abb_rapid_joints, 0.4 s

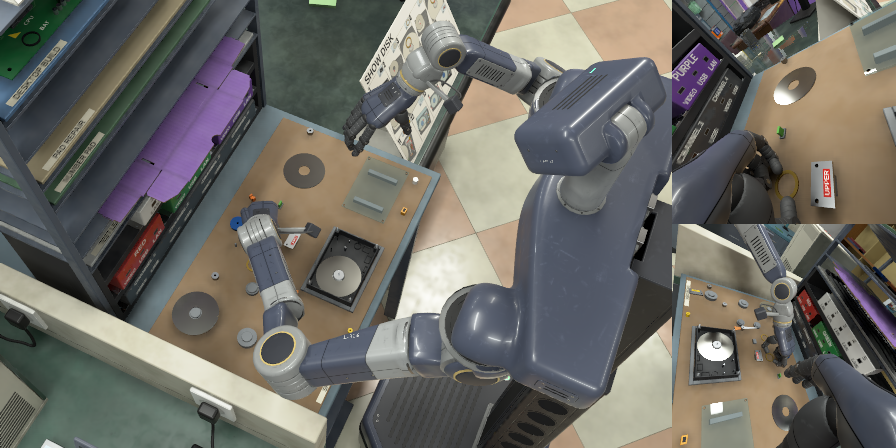R joints 72 55 -67 121 76 -88 -13, 393 -197 1106, 0 0 -100, 64 76 0, 96, tips 15 -12 123, 21 106 124, 4 106 125, -13 107 122, -28 104 102. L joints 19 65 -101 61 85 -34 -21, 556 -10 883, 0 0 -100, -50 87 0, 15, tips 17 -25 106, 17 -68 107, 6 -43 70, -10 -40 62, -21 -40 56. Torso joints 693. Base. Camera 129 654 2359, 18 -45 -88, -91 -42 3
T_ROB_R: MoveAbsJ [71.7,55.4,-66.9,120.8,76.0,-88.3,-12.7], vmax, fine, tool0;
T_ROB_R: g_MoveTo 96.0;
T_ROB_R: Set_thumb [15.0,-12.0,123.1];
T_ROB_R: Set_index [21.1,105.7,124.2];
T_ROB_R: Set_middle [4.0,106.3,125.3];
T_ROB_R: Set_ring [-12.5,106.7,121.6];
T_ROB_R: Set_little [-28.1,104.4,102.2];
T_ROB_L: MoveAbsJ [19.0,65.2,-100.6,61.1,85.1,-34.0,-20.7], vmax, fine, tool0;
T_ROB_L: g_MoveTo 15.3;
T_ROB_L: Set_thumb [17.0,-25.4,106.4];
T_ROB_L: Set_index [17.2,-67.9,107.1];
T_ROB_L: Set_middle [6.2,-43.5,69.9];
T_ROB_L: Set_ring [-9.9,-40.0,61.8];
T_ROB_L: Set_little [-21.0,-40.0,55.5];
Set_torso [693.0];
Set_base [0.0,0.0,0.0];

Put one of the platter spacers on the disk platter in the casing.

T_ROB_L: MoveAbsJ [19.6,66.0,-100.6,62.4,84.6,-34.8,-19.6], vmax, fine, tool0;
T_ROB_L: g_MoveTo 0.3;
T_ROB_L: Set_thumb [17.0,-29.0,105.4];
T_ROB_L: Set_index [17.2,-63.7,106.2];
T_ROB_L: Set_middle [6.2,-43.5,65.0];
T_ROB_L: Set_ring [-9.9,-40.0,58.8];
T_ROB_L: Set_little [-21.3,-40.8,52.5];
